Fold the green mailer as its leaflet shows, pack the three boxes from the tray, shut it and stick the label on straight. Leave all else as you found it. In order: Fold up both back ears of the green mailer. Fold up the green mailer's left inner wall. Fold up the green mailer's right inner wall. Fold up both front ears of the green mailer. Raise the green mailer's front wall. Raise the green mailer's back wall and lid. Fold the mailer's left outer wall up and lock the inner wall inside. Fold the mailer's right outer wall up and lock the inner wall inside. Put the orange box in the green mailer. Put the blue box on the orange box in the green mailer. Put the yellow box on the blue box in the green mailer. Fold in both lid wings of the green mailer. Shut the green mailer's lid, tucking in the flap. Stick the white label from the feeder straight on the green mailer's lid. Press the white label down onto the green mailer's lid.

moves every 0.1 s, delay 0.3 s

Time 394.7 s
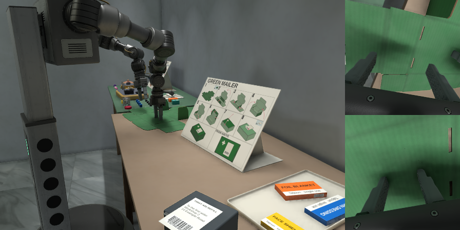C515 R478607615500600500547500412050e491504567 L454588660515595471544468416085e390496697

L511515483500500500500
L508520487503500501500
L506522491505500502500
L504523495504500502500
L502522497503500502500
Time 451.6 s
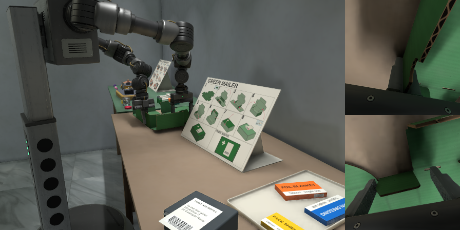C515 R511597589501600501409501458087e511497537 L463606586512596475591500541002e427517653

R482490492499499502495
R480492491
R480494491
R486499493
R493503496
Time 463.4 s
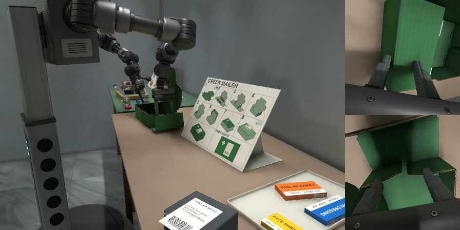C515 R488590580500600501409500459068e513495531 L458588630534588467529457415040e397498692

L508509502516496505500
L509510502517496504500
L512513504516496501500
L515514506515497498500
L517514508512498495500
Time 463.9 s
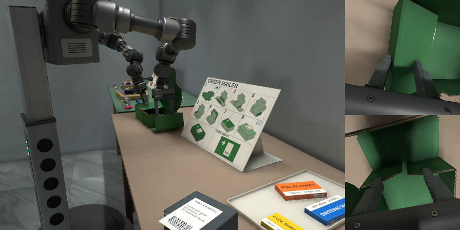C515 R488590580500600501409500459068e513495531 L461592631528596492536482409040e414496681

L518513509509498494495
L517512510506499493500e504507492
L514509510504500493484
L508505509502500495500
L503503507501500498490
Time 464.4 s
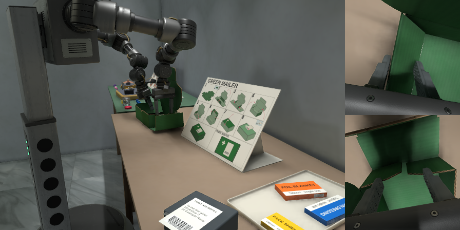C515 R488590580500600501409500459068e513495531 L469598634533593514540499409035e422500671

L500502508
L500501505500500500497
hold
hold
L500501503501499501496
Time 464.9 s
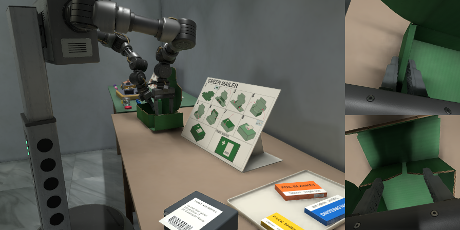C515 R488590580500600501409500459069e513495531 L471600637539591516540499408013e420501673

hold
hold
L501502501
L501504501
L501508501
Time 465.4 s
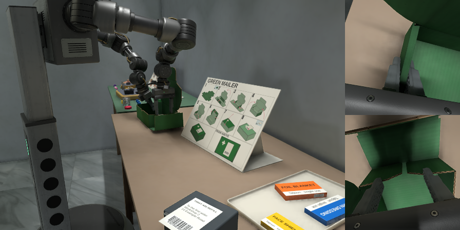C515 R488590580500600501409500459069e513495531 L471600638539591517540500408010e420501673

L501511501
L501510501
hold
L501506501
hold
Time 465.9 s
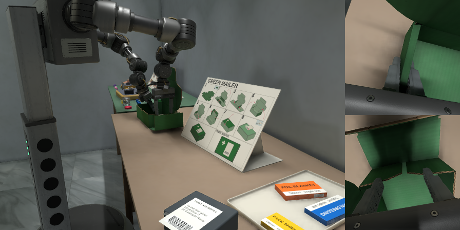C515 R488590580500600501409500459069e513495531 L471601638539590517540499408010e419502673

L501505501
L501508501500501501500
L501512501500502501500
L501514501500502501500
L502513501
L502513501500501500500
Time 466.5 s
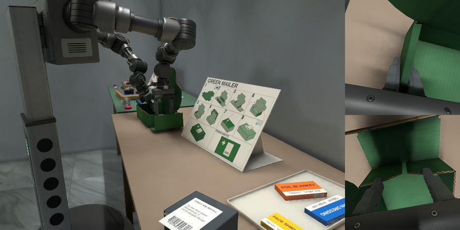C515 R488590580500600501409500459069e513495531 L471603638539591516539499408010e419503673

L502514501
L502516501
L502516501
L502515502
hold
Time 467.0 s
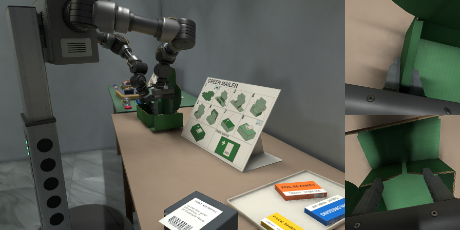C515 R488590580500600501409500459069e513495531 L471605638537591515538500407010e419504672

hold
L503514502
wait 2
L503510502
R500507499499500500496 L503506502
R499493498e502491501 L503505502
R498478497500500500500e504481499
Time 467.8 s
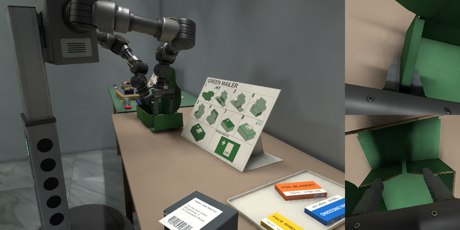C515 R488590580500600501409500459068e513495531 L470605638536592514538500407009e419504672

R499477496502494499504
R500487494504486498509
R501494493504482498500
R502496493504481498504
R502496493504481498500
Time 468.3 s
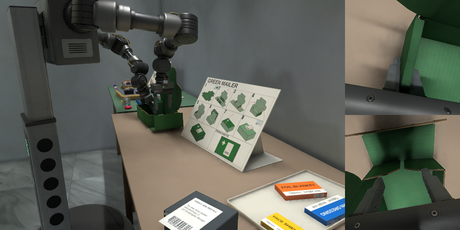C515 R487583578501600504413503450074e515489528 L471605638536592514537500407010e419504672

R502495493504482498504
R501495493504482498500
R501496493504482498505
R501496494504482498500
R502497494504481498504
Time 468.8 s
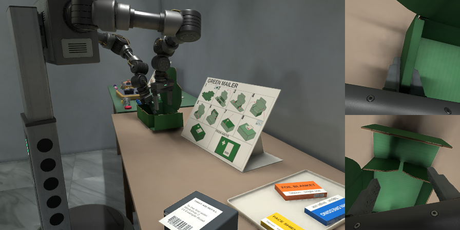C515 R488580574503599512436511424082e517487519 L471605638536592514537500407009e419504672

R502498494504482498500
R501499493504482498504e501497481
R500500493504482498500e501498480
R501500493504482497504
R501501493504482498500
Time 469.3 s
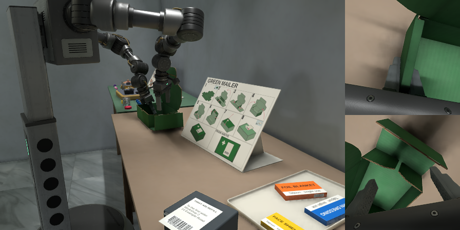C515 R488578570501598520466520408095e518486509 L471605638536592514537500407009e419504672

R501503493504481498504
R500504493504481498500
R500504493504482498504
R501504493504482498500
R501504493504482498504
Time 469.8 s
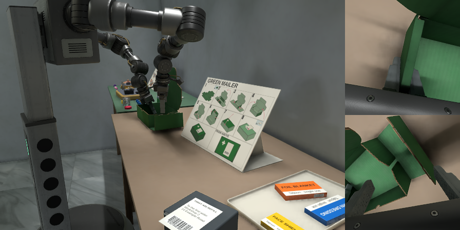C515 R488579566497596527500527404103e518488497 L471605638536592514537500407009e419504672

R500504493504481498500
R500504494504483498500
R500502496502490499500
hold
R501501501500499500500
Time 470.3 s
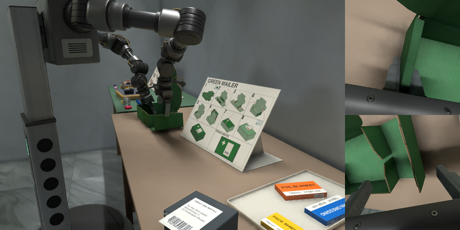C515 R488581562491594533533534412110e516490487 L471605638536592514537500407009e419504672

R501501501
hold
R499502502
R497512508497501499500
R495522515494501498500e504510538
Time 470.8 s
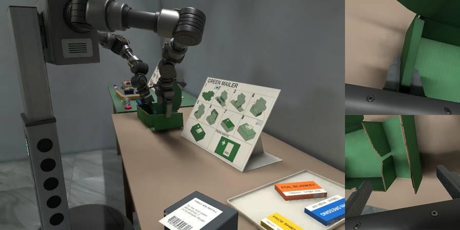C515 R488581561490594533536534413110e516490486 L471605638536592514537500407009e419504672

R495526517493501497500e503512543
R496526515493501498500e500514538
R497527509493501499500e498514533
R499527505493501499500e497514527
R499527504493500499500
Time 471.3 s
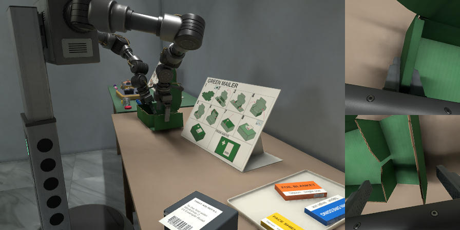C515 R486591567493597524536525410110e517496502 L471605638537592514537500407009e419504672

R499525505494500499500
R498514508500500501500
R497501509505500502500
R498491507507500503500
R498487505507500503500
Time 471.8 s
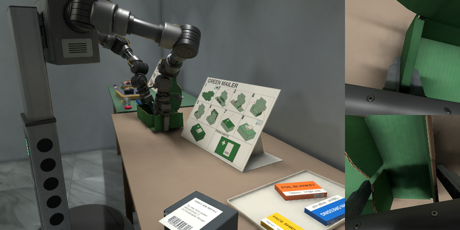C515 R485604571494599515535516408110e514503513 L471605638537592514537500407009e419504672

R498483507507500502500
R498480508507500501500
R497478510507500500500
R496479512507500498494
R495480514507500497500
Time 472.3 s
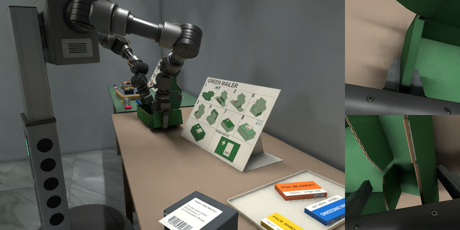C515 R484596573490596527535528411110e515501506 L471605638536592515537500407009e419504672

R494482516507500497493
R492485519507499496500e501496508
R491489521507499495491
R493494517507499496500
R496498510506500498492
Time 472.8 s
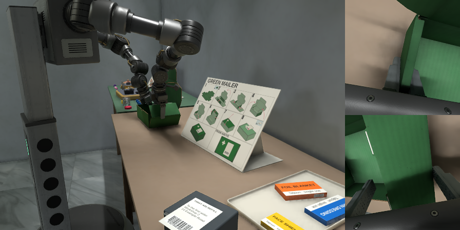C515 R481586580496592539537537415098e516498505 L471605638537592514537500407009e419504673

R500500503505500500500
R502502498504499501491
R503503495503499501500
R503503495502500501487
R503504495501500500500
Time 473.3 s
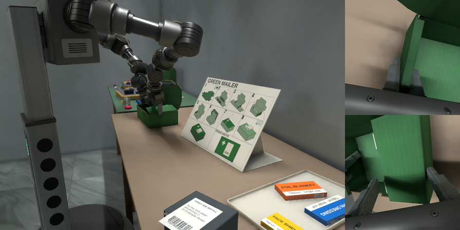C515 R479585584498588548539544419072e515501503 L471605639537592514537500407009e419504672

R503505495501500499488
R503505495500500499500
R503505496498500499493
R503505498496501498500
R503506501493502497500
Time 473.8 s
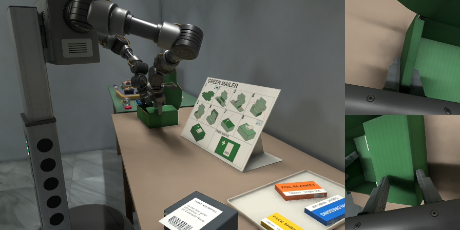C515 R480587581499587549540546420047e515503497 L471605638536592515537500407009e419504672

R503507504489502495500
R505507505486503493500
R506508505485503492500
R507509504485504491500
R510512504486504489500
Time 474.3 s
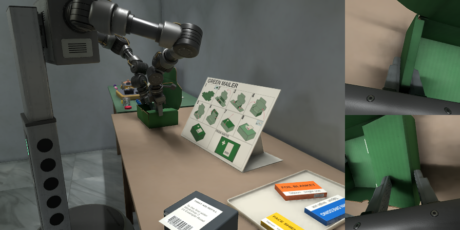C515 R482590581507593535540530413040e515500513 L471605639536592515537500407009e419504672

R513513506489504488500
R517514507493503488500e486503538
R519514507497502488496
R520512505500501489500
R519509503501501491485
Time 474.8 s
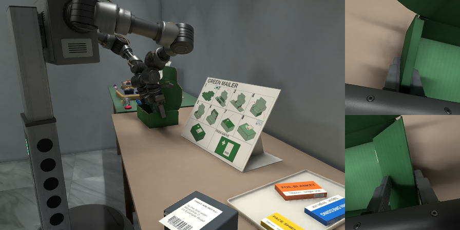C515 R487595584526595514537504407040e510499539 L471605639536592515538500407010e419504672

R513505500501501494500
R507503497501500497490
R505503494500500499490
R504502496499500500496
hold
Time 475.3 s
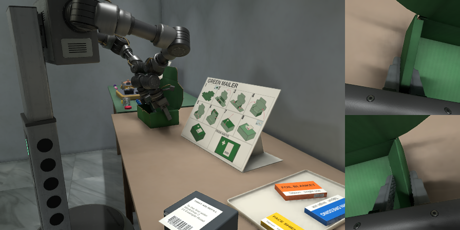C515 R494599585539591515536500407017e508502541 L471605639536592515538500408010e419504672

R503501498
R502501498500501499496
hold
hold
R502502500499500500500
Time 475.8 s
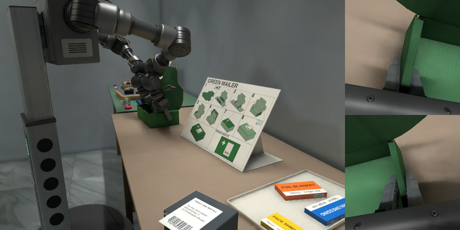C515 R495599584539591516536500407011e508502540 L471605638537592515538500408009e419504672

R502504500
R502508500
R501511500
R501509499
hold
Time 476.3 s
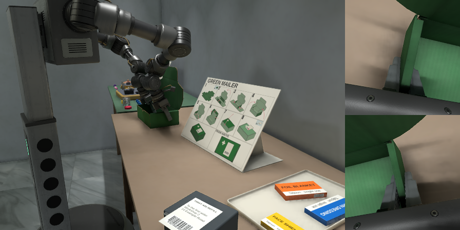C515 R495600584539591516536501407010e508503539 L471605638537592515538500407009e419504672

hold
hold
R500506500499500500497 L500506501501501497511
R500510500499499500500 L501507501
R500512500 L501508501501500497500
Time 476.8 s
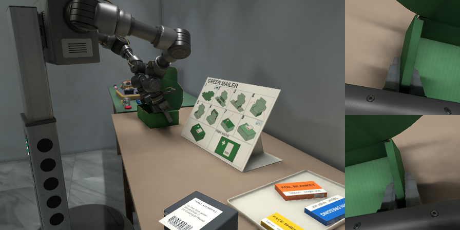C515 R495602584539591516536500407010e508504539 L471605638537592515538500407009e419504672

R500512500 L500510501
R500514500500500501504 L500512501
R502502501 L502502501500500500500
L503501501500500500500
R503501502500500500497
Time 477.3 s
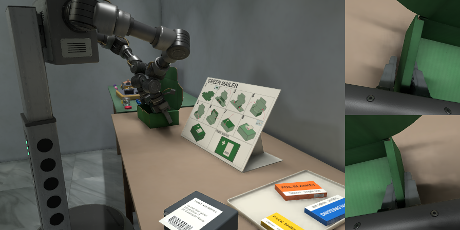C515 R495603584540590516538500407009e508505539 L471605638537592515538499407020e419504672

L500502500
hold
R499501501500500499497
R500501501
R499505500 L499506499501500497500
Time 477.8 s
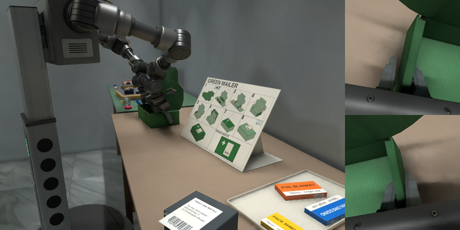C515 R496603584539591516538500407010e508505539 L472605639536592514538500408020e419504672

R498506500501500499500
R500500500500500500500 L500500500500500501500
L502500501
R502500501500500500504
R500500500
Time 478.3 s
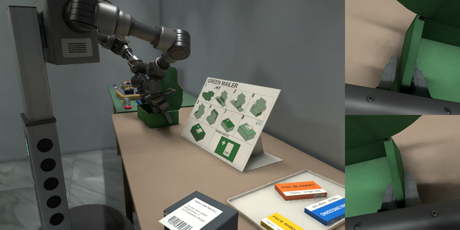C515 R495603584539591516538500407009e508505539 L471605639536592514538500408020e419504672

hold
R500500500500500500507
hold
R500500500500500500506 L500500500500500499506
R499497499 L498495499501501497500
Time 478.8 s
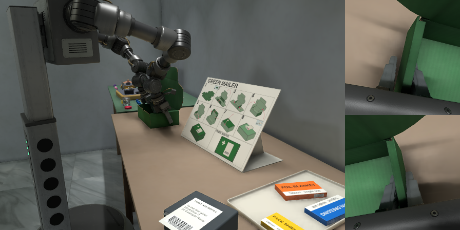C515 R496603584539591516538500407020e508505538 L472605639536592514538500408020e419504672

R498495498500500499500 L497490498502501496500
R498496499 L498492499
L500497500501500498500
L500500500
L500500500500500500500
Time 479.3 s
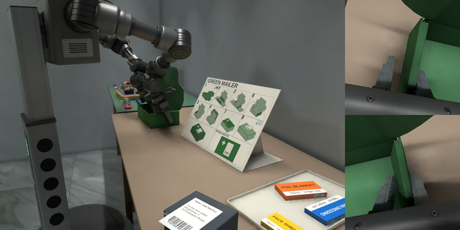C515 R495602584539591516538500407026e508504539 L471602638539591516537500407027e419502673

hold
L500500500
hold
hold
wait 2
R499500499 L499500500
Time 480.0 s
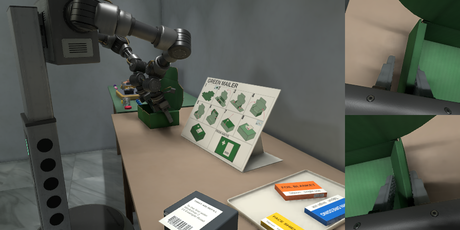C515 R495602584539591516538500407026e508504539 L471602638540590516537500407026e419502674

L498499499
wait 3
R501501497500500500496 L501502499500500500497
R502502494500501500490 L502503498
R502502495500501500489 L502504496
R501501498500500500500 L502503496
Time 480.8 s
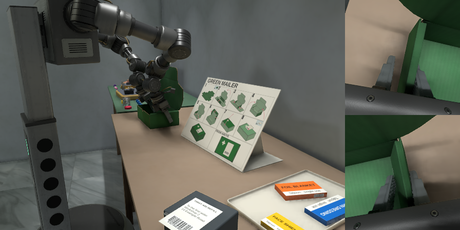C515 R495602583539591516538500407025e508504538 L471602638540590516537500407027e419503673

hold
hold
R500500500500500500497
hold
R500500500500500500497
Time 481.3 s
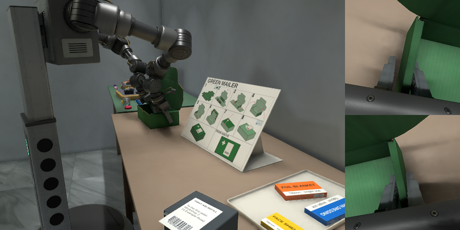C515 R496602582539591516537500407014e509504537 L472603637540590516537500407023e419504672

hold
R500501500 L500501500
R500505500 L500505500
R500510500 L500509500
R500512499 L500509500
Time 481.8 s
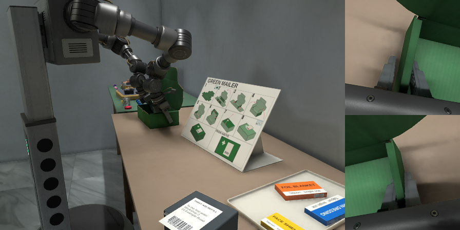C515 R496602582539591516537500407009e509504537 L472603637540590516537500407023e419504672

R500511500 L500509500
R500512500 L500510501
R500513500 L500511501
R500514500 L500511501
R501515500 L501512501
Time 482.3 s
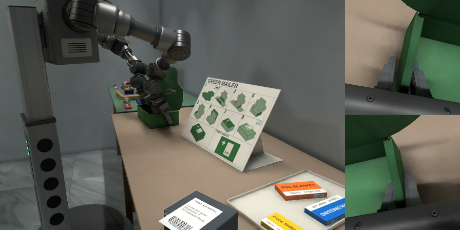C515 R496604582539591515537500407009e508506537 L471605636539591515537499407023e419505672

hold
hold
hold
hold
hold
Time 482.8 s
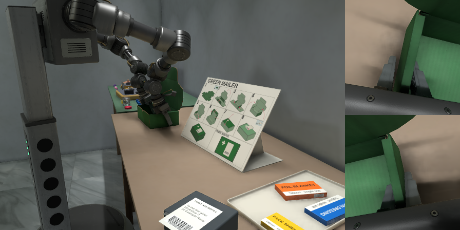C515 R495605582536592514537500407010e508506536 L471605636537592514537499407023e420505671

hold
hold
R502512501501499496511
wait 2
R503512500502500496500
R503508500502500495503 L502508502
R504503500 L502503502
R503498500501500494503 L502498502502500496503
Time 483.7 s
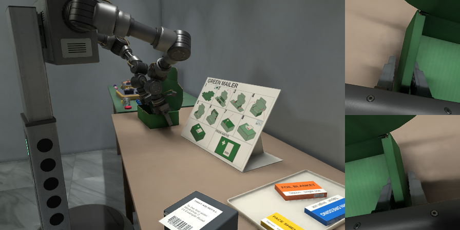C515 R495606582535593515537501407021e509506536 L471605636537592514537499407023e420505671

R503493501 L502494502502500496500
R502492501 L501493501
hold
hold
hold
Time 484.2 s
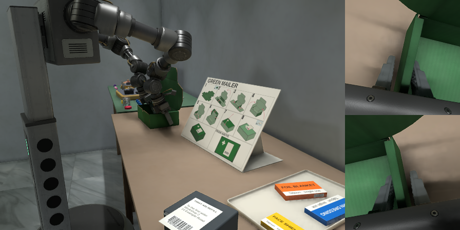C515 R496603582538591515537500407027e509505537 L472603637539591515537500407026e419504672

hold
hold
hold
R495488498499500504500 L496487499499501503500
R490476496498500508500e506479499 L494475498497501507500
